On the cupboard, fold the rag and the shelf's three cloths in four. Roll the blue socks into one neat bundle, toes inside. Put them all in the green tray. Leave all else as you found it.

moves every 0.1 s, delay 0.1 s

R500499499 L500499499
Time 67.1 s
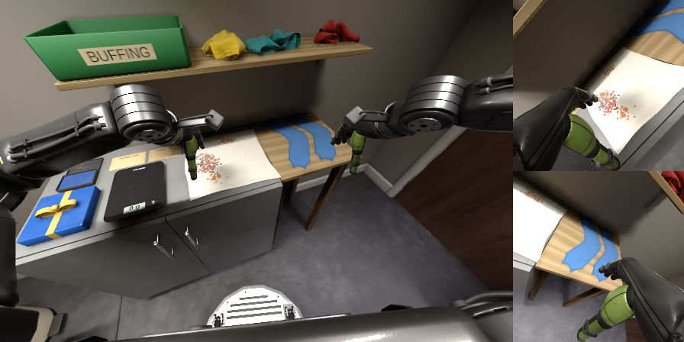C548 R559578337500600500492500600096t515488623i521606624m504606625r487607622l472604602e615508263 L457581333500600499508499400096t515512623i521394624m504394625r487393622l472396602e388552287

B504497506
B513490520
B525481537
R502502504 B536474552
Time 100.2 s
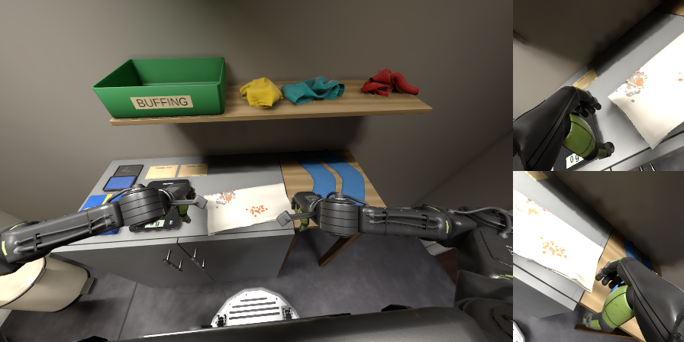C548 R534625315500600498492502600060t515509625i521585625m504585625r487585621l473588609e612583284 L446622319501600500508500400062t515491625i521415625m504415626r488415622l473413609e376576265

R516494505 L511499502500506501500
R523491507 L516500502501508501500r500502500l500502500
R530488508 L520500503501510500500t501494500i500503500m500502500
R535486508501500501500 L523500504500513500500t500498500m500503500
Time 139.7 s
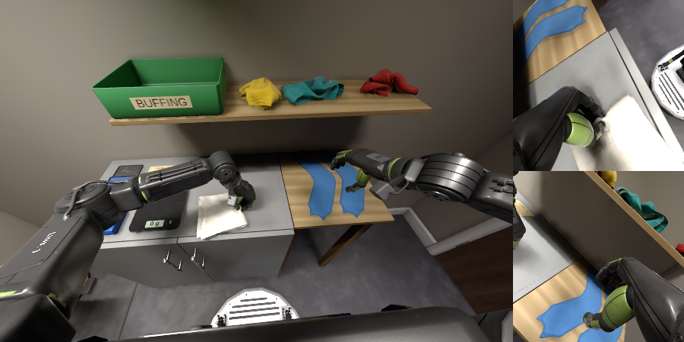C548 R562595331491597524467474591059t514510624i521584626m504584625r487585622l472586609e632552246 L482641330465593490410464475001t515455621i520438625m504439624r488442622l472440610e410582297

hold
hold
Lr500501500
Lt504476488
hold
Lm500508497l500501500
Lt504476487i500520492r500501500
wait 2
L498498499500500499500
L498496498
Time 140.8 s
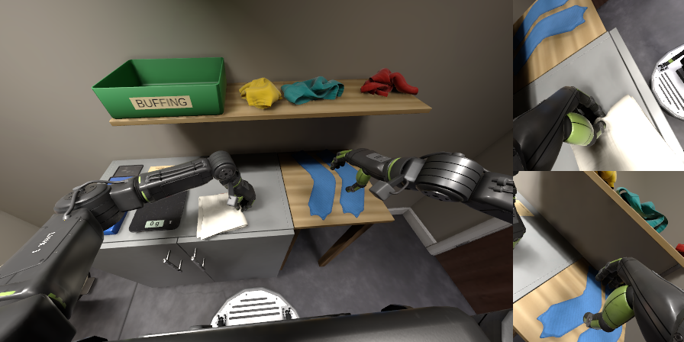C548 R562595331491597524467474591059t514510624i521584626m504584625r487585622l472586609e632552246 L482641330465593490410464475001t516454621i522438625m504439624r488444622l472442610e410582297

L497492497501500498500
L496488497501500497500
L496484497501500496500
L496482497501500496500
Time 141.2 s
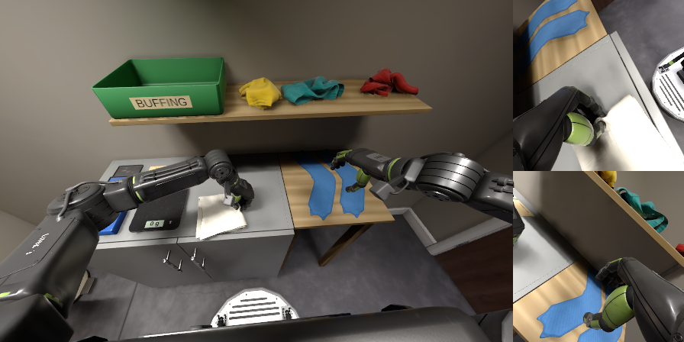C548 R562595331491597524467474591059t514510624i521584626m504584625r487585622l472586609e632552246 L481638329468594491409467475001t516454621i522438625m504439624r488444622l472442610e408581296

L495482497501500496500
L494482497501500496500
L494482496501500496500
L493482496501500496500
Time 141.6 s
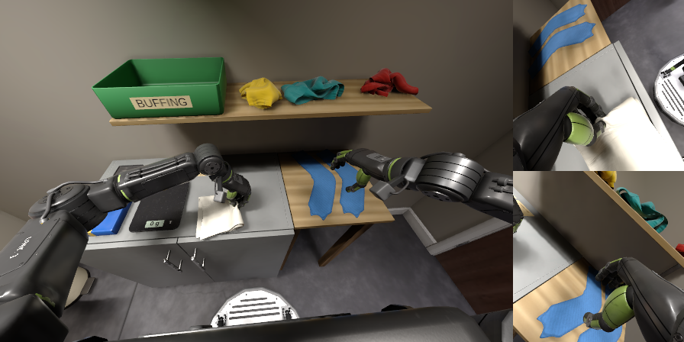C548 R562595331491597524467474591059t514510624i521584626m504584625r487585622l472586609e632552246 L480630329474596493407473474001t516454621i522438625m504439624r488444622l472442610e403579294

L492483496501500496500
L491484496501499497500
L490484496500498497500
L488482496501498496500
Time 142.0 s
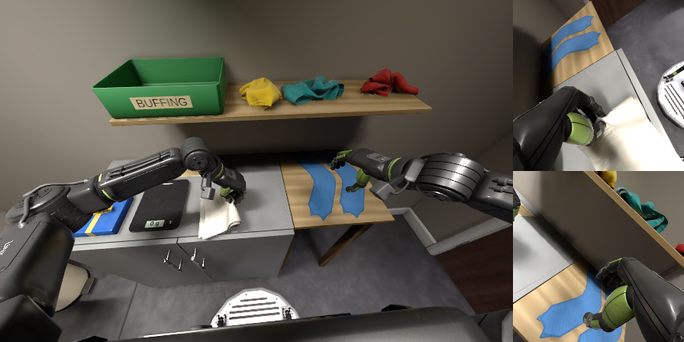C548 R562595331491597524467474591059t514510624i521584626m504584625r487585622l472586609e632552246 L477623327479598494406478473000t516454621i522438626m504439625r488444622l472442610e398577291

L486482495501498496500
L485482494501498496500
L485482495501497496500
L485482495501497496500
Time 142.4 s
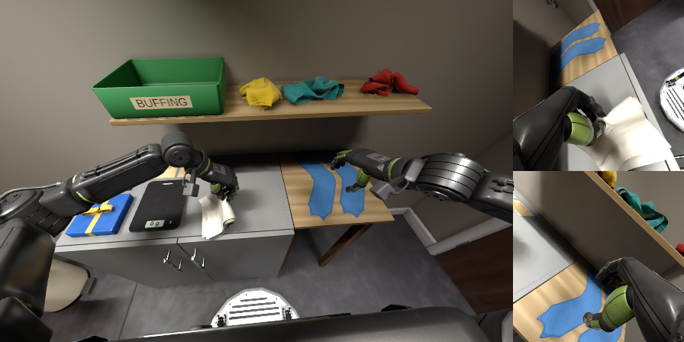C548 R562595331491597524467474591059t514510624i521584626m504584625r487585622l472586609e632552246 L471616326485599495406484470000t516454621i522438626m504439625r488444622l472442610e391574287

L485483495501497496500
L486484495501496496500
L487485495501496497500
L488485496501497497500
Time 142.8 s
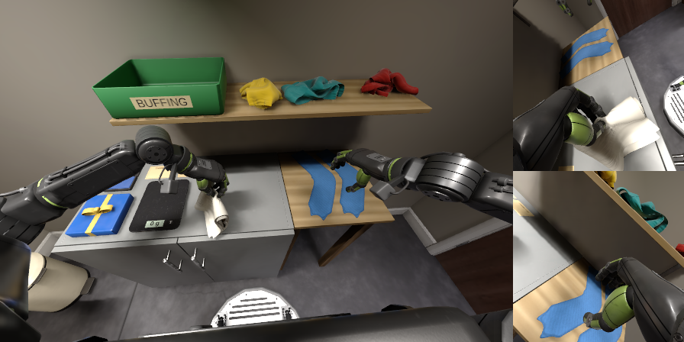C548 R562595331491597524467474591059t514510624i521584626m504584625r487585622l472586609e632552246 L465608324491600496407490464000t516454621i522438626m504439625r488444622l472442610e384572281

L489484496501496496500e488492487
L489485495502495496500e488490486
L490485495502495497500
L490486496501495497500
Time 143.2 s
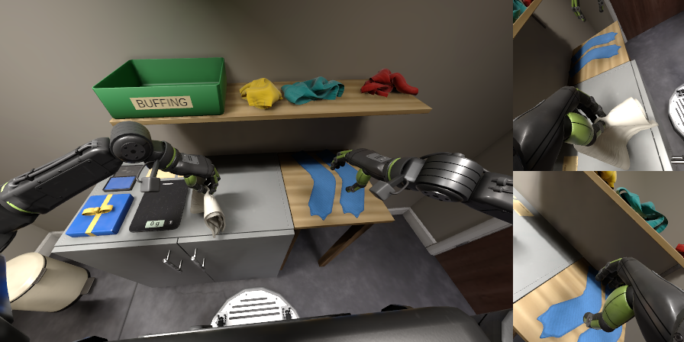C548 R562595331491597524467474591059t514510624i521584626m504584625r487585622l472586609e632552246 L461602323496600498409496458000t516454621i522438626m504439625r488444622l472442610e379568275

L493489497501495497500
L495493497
L497496498500499499500
hold
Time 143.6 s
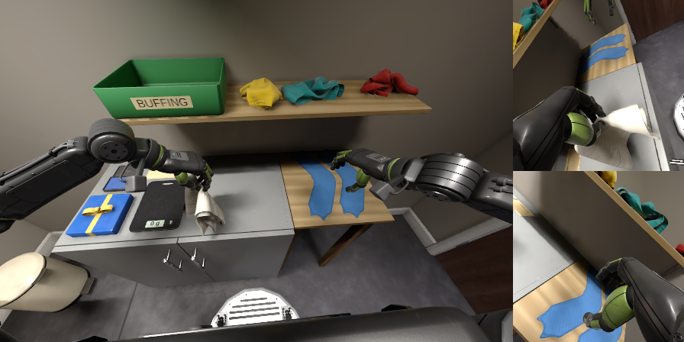C548 R562595331491597524467474591059t514510624i521584626m504584625r487585622l472586609e632552246 L458598322500600500412500453000t515454621i522438625m504439625r488444622l472442610e376566271

hold
Ll501501500
hold
hold
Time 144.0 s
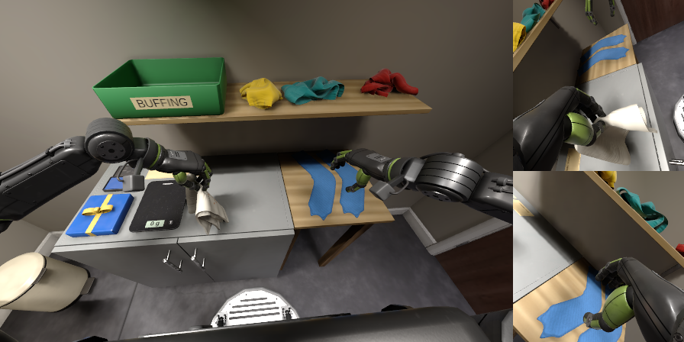C548 R562595331491597524467474591059t514510624i521584626m504584625r487585622l472586609e632552246 L458597322501600500412500452000t515454621i522438625m504439625r488444622l472442610e376566270

hold
hold
hold
hold
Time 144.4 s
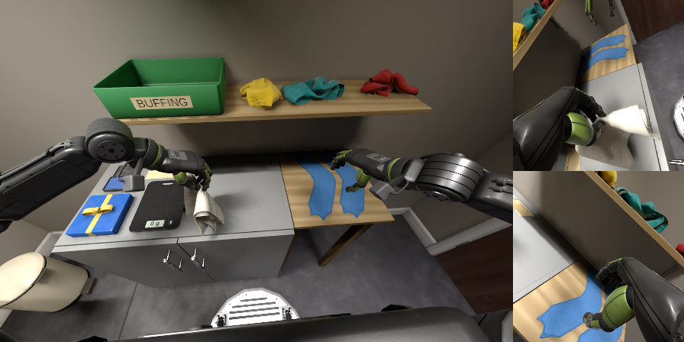C548 R562595331491597524467474591059t514510624i521584626m504584625r487585622l472586609e632552246 L458597322500600499412500452000t515454621i522438625m504439625r488444622l473443609e376566270

hold
hold
hold
hold
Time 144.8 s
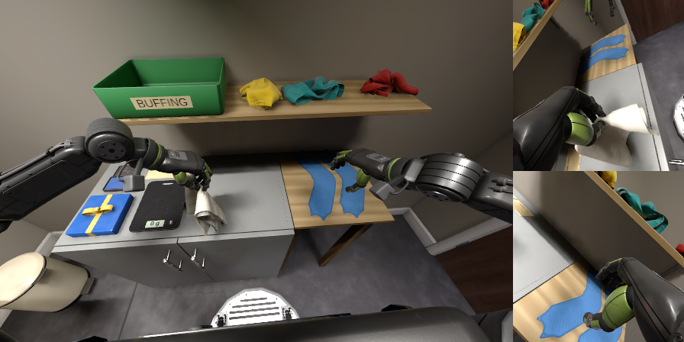C548 R562595331491597524467474591059t514510624i521584626m504584625r487585622l472586609e632552246 L458597322500600500412500452000t515454621i522438625m504439625r488444622l473443609e376566270

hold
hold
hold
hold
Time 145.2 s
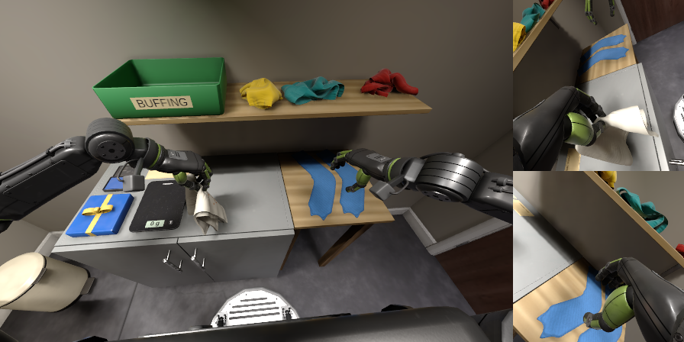C548 R562595331491597524467474591059t514510624i521584626m504584625r487585622l472586609e632552246 L458597322500600500412500452000t515454621i522438625m504439625r488444622l473443609e376566270

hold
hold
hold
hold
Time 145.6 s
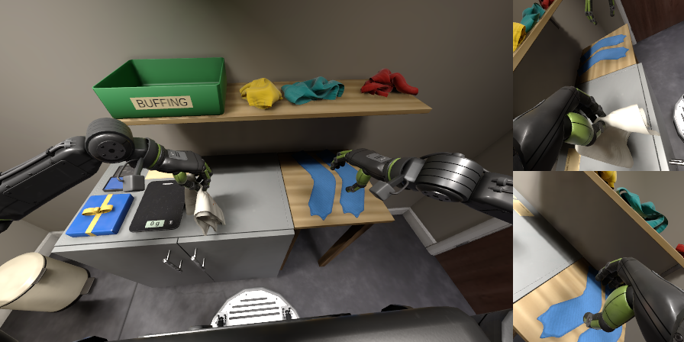C548 R562595331491597524467474591059t514510624i521584626m504584625r487585622l472586609e632552246 L458597322500600500412500452000t515454621i522438625m504439625r488444622l473443609e376566270

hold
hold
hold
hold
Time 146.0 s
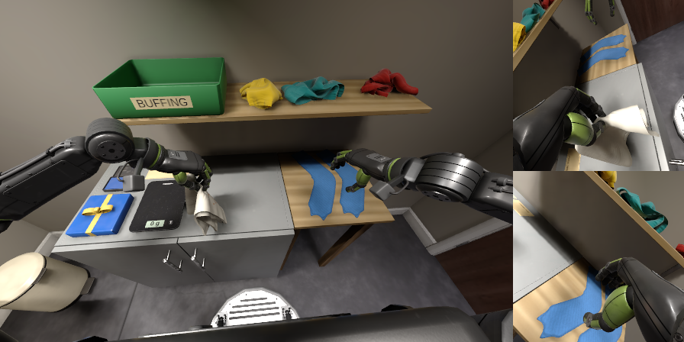C548 R562595331491597524467474591059t514510624i521584626m504584625r487585622l472586609e632552246 L458597322500600500412500452000t515454621i522438625m504439625r488444622l473443609e376566270

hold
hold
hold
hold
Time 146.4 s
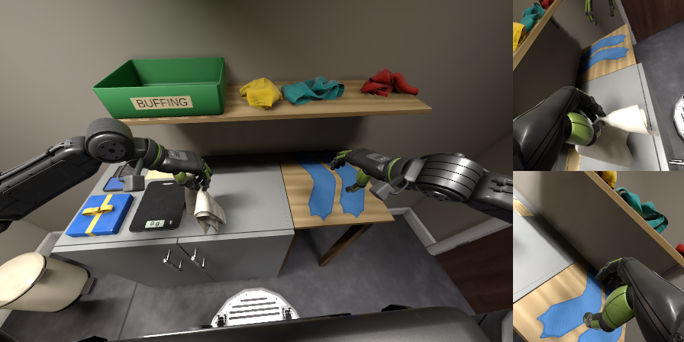C548 R562595331491597524467474591059t514510624i521584626m504584625r487585622l472586609e632552246 L458597322500600500412500452000t515454621i522438625m504439625r488444622l473443609e376566270

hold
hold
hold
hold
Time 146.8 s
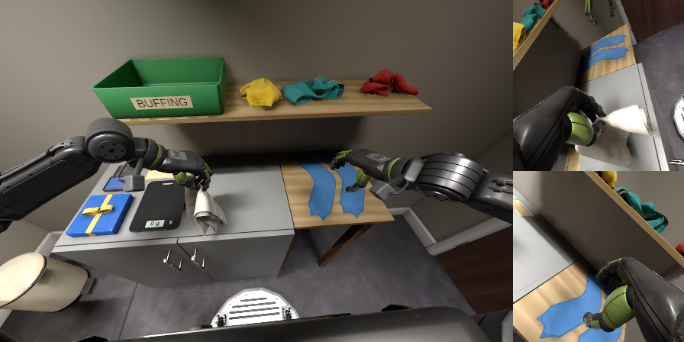C548 R562595331491597524467474591059t514510624i521584626m504584625r487585622l472586609e632552246 L458597322500600500412500452000t515454621i522438625m504439625r488444622l473443609e376566270

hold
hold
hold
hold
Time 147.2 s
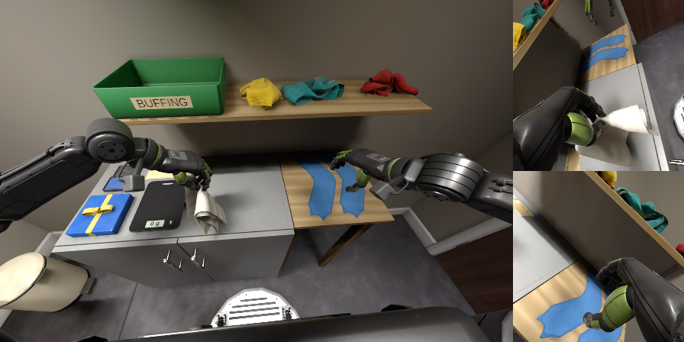C548 R562595331491597524467474591059t514510624i521584626m504584625r487585622l472586609e632552246 L458597322500600500412500452000t515454621i522438625m504439625r488444622l473443609e376566270

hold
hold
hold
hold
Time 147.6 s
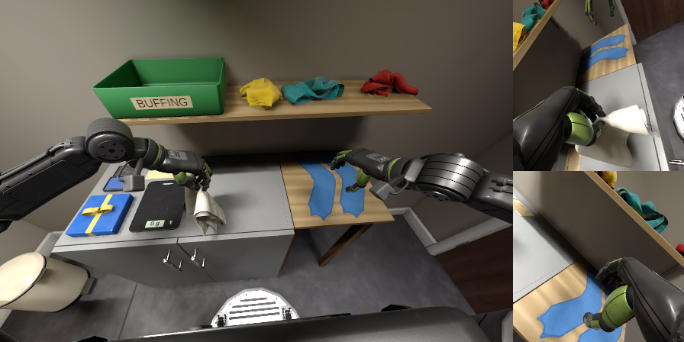C548 R562595331491597524467474591059t514510624i521584626m504584625r487585622l472586609e632552246 L458597322500600500412500452000t515454621i522438625m504439625r488444622l473443609e376566270

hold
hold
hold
L499496499501498500500
L497492499501496500500
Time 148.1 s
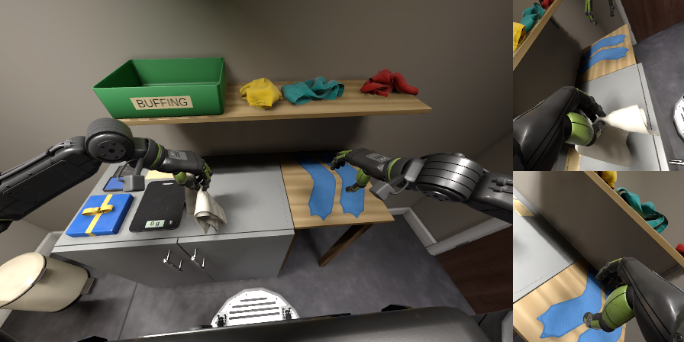C548 R562595331491597524467474591059t514510624i521584626m504584625r487585622l472586609e632552246 L458597322500600500412500452000t515454621i522438625m504439625r488444622l473443609e376566270

L495487499501494499500
L494482500501492499500
L493478500501490499500
L492474500501488498500
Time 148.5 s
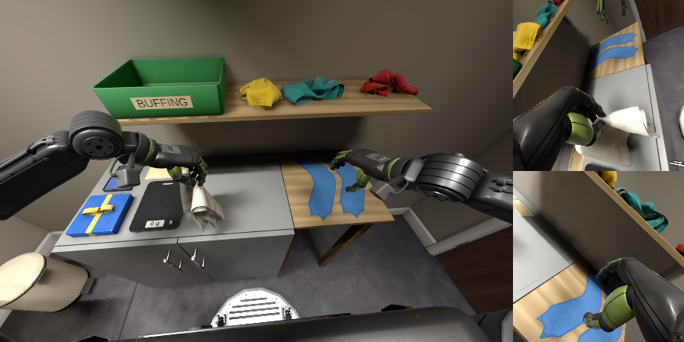C548 R562595331491597524467474591059t514510624i521584626m504584625r487585622l472586609e632552246 L456591322501600501418502443000t515454621i522438625m504438625r488444622l473443609e375564269

L491471500502487498500
L490469500502486499500
L489468500502485499500
L489467501502485498500
